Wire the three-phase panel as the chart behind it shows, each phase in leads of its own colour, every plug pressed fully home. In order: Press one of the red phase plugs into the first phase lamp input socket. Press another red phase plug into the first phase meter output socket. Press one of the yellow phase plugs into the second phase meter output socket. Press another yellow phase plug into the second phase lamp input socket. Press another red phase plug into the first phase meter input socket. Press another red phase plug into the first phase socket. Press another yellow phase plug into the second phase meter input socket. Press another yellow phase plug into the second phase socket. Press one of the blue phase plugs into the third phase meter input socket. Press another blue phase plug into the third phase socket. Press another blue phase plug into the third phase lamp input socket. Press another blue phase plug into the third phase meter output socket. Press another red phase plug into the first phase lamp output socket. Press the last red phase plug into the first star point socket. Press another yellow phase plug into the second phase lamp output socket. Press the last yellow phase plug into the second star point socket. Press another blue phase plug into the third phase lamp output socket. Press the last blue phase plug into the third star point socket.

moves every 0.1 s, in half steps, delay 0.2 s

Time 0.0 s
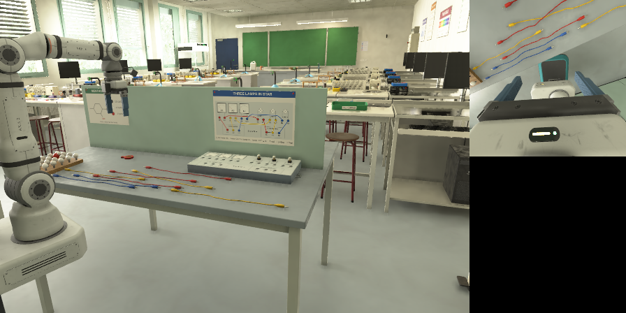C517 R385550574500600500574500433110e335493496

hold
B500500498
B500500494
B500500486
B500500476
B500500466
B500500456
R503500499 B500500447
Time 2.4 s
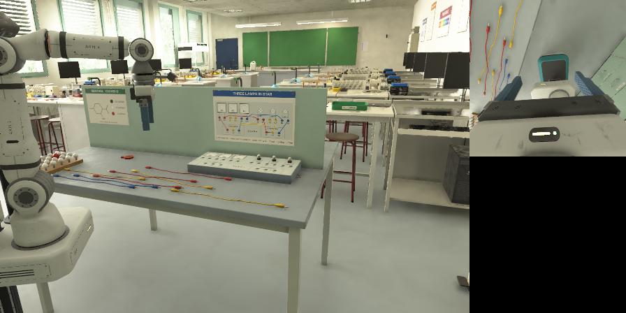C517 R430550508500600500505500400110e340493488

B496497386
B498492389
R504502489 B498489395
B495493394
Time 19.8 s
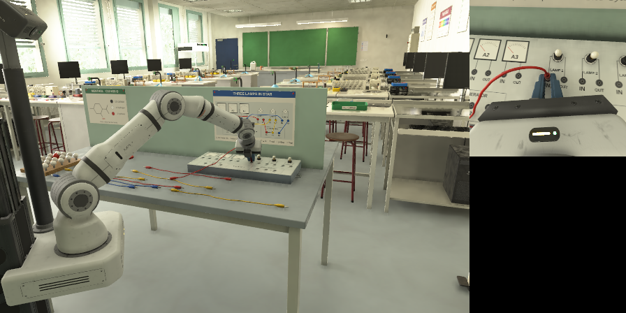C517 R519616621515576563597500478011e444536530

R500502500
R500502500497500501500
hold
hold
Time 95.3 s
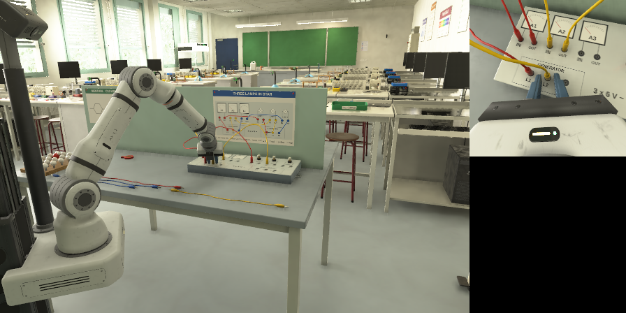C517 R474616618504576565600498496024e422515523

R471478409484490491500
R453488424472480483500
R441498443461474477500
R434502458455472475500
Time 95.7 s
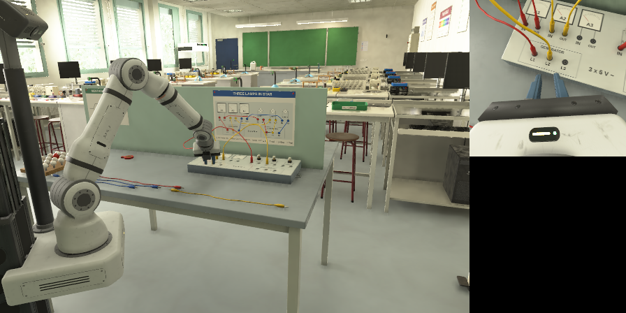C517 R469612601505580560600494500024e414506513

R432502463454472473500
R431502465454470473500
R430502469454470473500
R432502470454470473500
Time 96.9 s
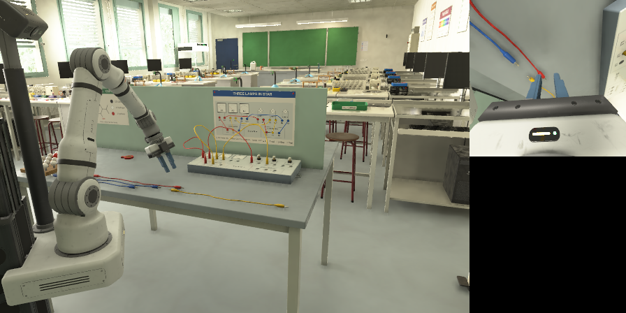C517 R429612580544589487565478573024e387502517

R445524476456472473500
R461538483459474476500
R480546489466480481500
R493536496480488489500
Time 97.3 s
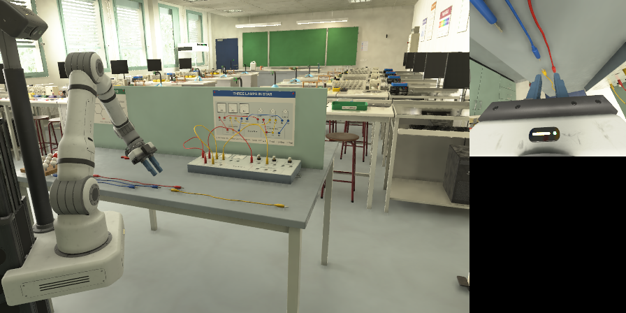C517 R417615575564572474545492589024e379507527

R498518499
R501504498
R501502498
hold
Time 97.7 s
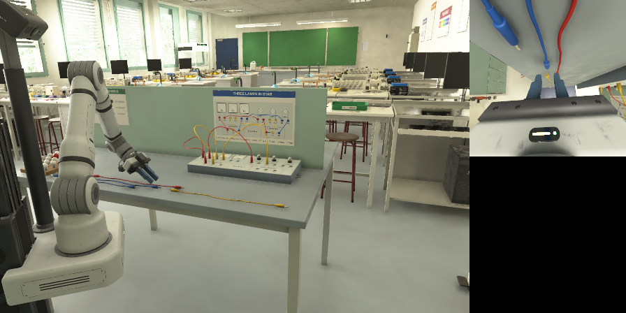C517 R415621574571564470538500592024e377511533

hold
hold
R499510502
R499520502
R499526502
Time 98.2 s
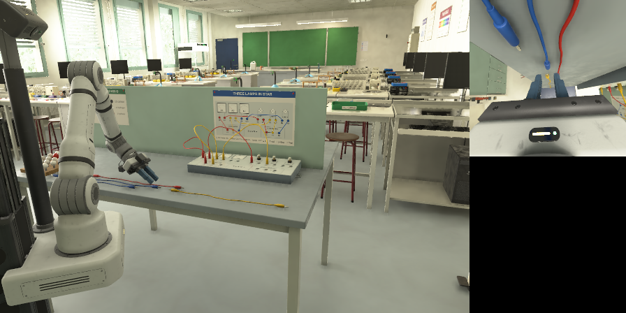C517 R415621574571564470538500592024e377511534

R500524500
R500520500
R500514500
hold
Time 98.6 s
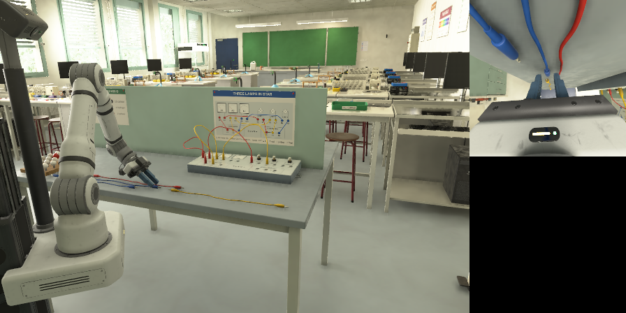C517 R415626574571564470538500592024e377513537

hold
R500502500500502500475
hold
hold
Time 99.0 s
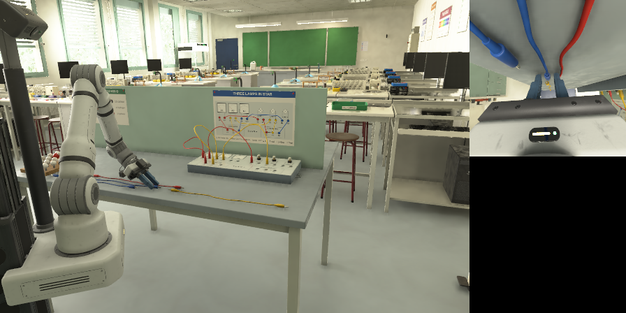C517 R415627574571564470539500592024e377514538

hold
hold
hold
hold
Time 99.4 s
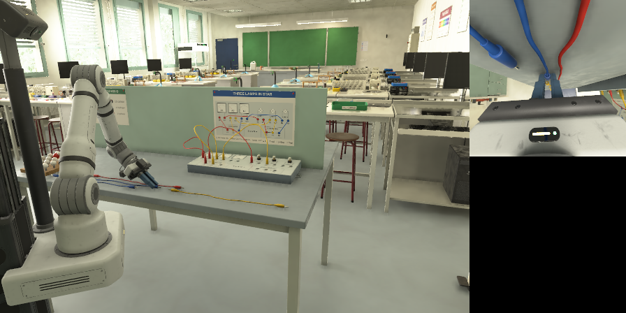C517 R415627575571564470539500592010e377514538

hold
R503470499508506507500
R506440502519512512500
R520416509530518518500
R539416517533522521500
R562428528535526522500
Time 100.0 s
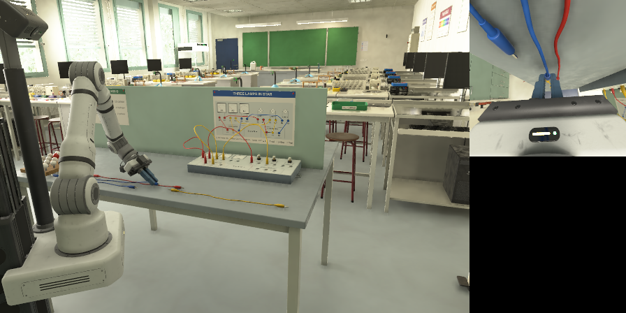C517 R416619575565570472544494590010e380507528

R580442532537526522500
R589456537537524522500
R592464540537524522500
R594468541538524520500
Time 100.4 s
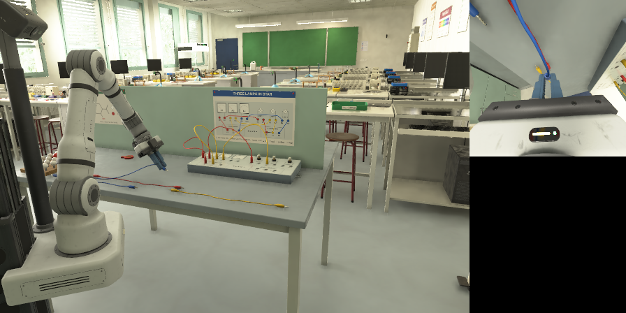C517 R429606580548586482561482577010e388501516

R596470541538524520500
R596474541537524522500
R598480542537526522500
R600486543537526522500
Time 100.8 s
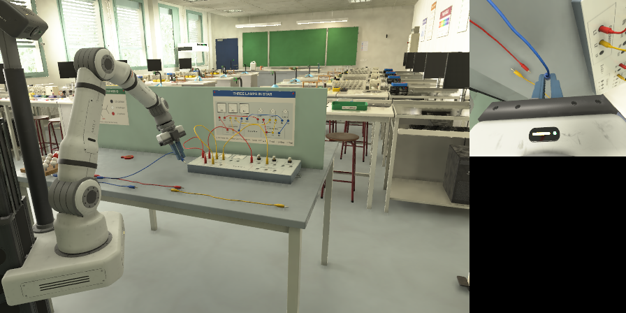C517 R448599588532595498576475560010e397502514

R600490543539526523500
R602494543539524521500
R601496545538524520500
R599500551537524522500
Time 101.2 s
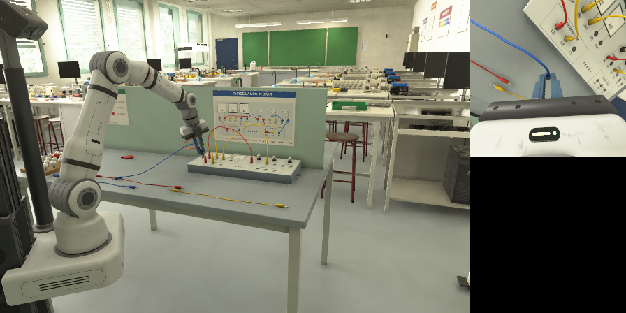C517 R468597597517597519589477538010e410506517

R593502557537526522500
R580510572539526523500
R562516587539526523500
R537526600537524522500
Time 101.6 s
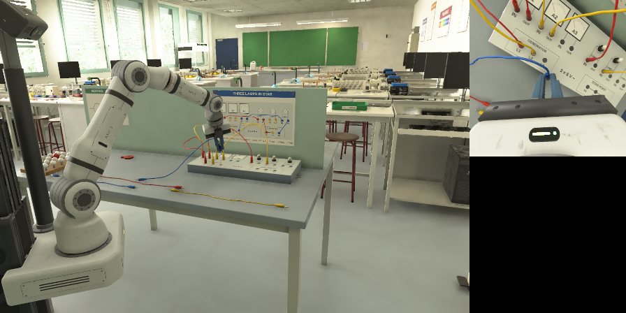C517 R488597608508591541597484516010e424515522

R516534600536522520500
R501546576525516514500
R496550545514510509500
R495538522
